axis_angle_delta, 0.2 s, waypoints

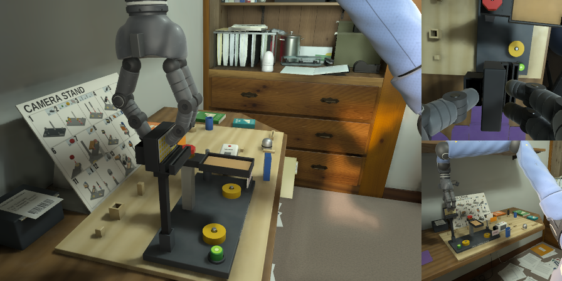R 718 -448 280, -2 4 -100, -65 76 4, 31, tips 0 -28 176, 15 26 178, -15 26 178. Base. Camera 913 -4 461, -51 -77 -39, -83 56 0

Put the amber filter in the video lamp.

position: 0.0 0.1 1.3; gripper: 3.7; thumb: 0.0 -0.3 0.0; index: 0.0 0.3 0.0; middle: 0.0 0.3 0.0
base: 0.0 0.0 0.0
